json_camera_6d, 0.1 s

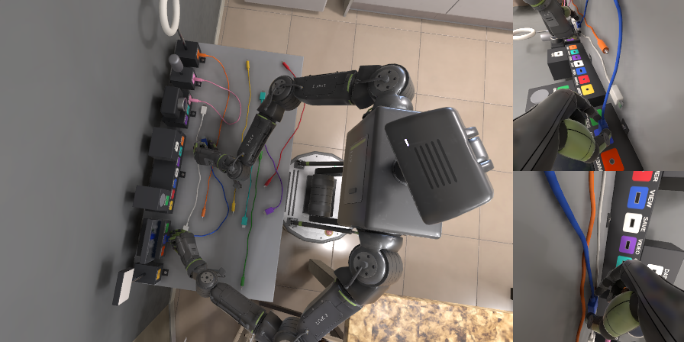R -199 -101 1143, -21 -70 69, -97 24 -4, 17, tips 15 25 124, 15 69 125, 6 44 74, -9 40 66, -21 39 59. L -296 246 1057, -83 1 56, -9 99 -15, 4, tips 23 -40 120, 15 -74 126, 7 -45 63, -10 -43 56, -21 -42 51. Base. Camera 1131, 1 -14 -99
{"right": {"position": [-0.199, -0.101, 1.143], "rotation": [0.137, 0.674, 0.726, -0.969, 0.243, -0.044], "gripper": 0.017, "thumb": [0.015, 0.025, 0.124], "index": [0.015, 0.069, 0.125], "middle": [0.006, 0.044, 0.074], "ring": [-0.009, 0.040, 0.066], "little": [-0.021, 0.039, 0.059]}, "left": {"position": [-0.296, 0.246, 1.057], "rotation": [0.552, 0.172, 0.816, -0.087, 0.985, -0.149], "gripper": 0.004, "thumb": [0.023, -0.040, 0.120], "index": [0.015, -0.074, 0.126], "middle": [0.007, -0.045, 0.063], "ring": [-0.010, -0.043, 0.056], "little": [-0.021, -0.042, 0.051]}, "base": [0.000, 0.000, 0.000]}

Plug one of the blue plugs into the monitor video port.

{"right": {"position": [-0.199, -0.101, 1.145], "rotation": [0.140, 0.675, 0.724, -0.969, 0.245, -0.040], "gripper": 0.019, "thumb": [0.015, 0.025, 0.124], "index": [0.016, 0.073, 0.126], "middle": [0.006, 0.044, 0.074], "ring": [-0.010, 0.041, 0.065], "little": [-0.021, 0.039, 0.059]}, "left": {"position": [-0.294, 0.244, 1.059], "rotation": [0.555, 0.172, 0.814, -0.089, 0.985, -0.147], "gripper": 0.000, "thumb": [0.025, -0.044, 0.118], "index": [0.015, -0.076, 0.126], "middle": [0.007, -0.045, 0.063], "ring": [-0.010, -0.043, 0.057], "little": [-0.022, -0.042, 0.051]}, "base": [0.000, 0.000, 0.000]}
